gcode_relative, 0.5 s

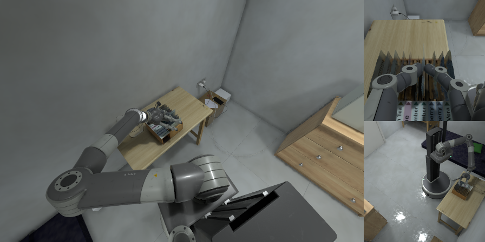R 558 -58 188, 22 -75 -62, -97 -24 -5, 0, tips 0 -13 177, 30 117 163, 0 9 180, -30 118 162. Base. Head -28 55. Camera 4 123 931, 51 -27 -82, -47 -88 0

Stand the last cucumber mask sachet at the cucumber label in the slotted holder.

G91 G1 X-0.7 Y0.6 Z-1.9
